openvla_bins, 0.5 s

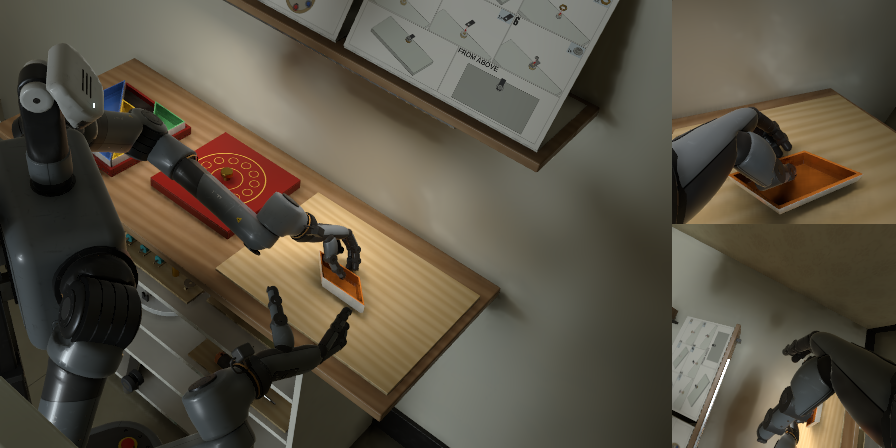R -43 127 1293, 13 -77 62, 91 35 24, 96, tips 17 -13 122, 29 106 123, 6 107 125, -18 107 121. L 24 98 1852, 31 88 36, -63 48 -61, 19, tips 16 -29 124, 25 -65 125, 6 -65 125, -13 -40 66. Base. Camera 1399, 12 -71 -69

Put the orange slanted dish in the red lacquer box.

128 128 128 128 128 128 255 128 128 128 128 128 128 128 128 128 128 128 128 127 133 133 128 128 128 52 128 128 128 128 128 128 128 128 128 128 128 129 128 128 128
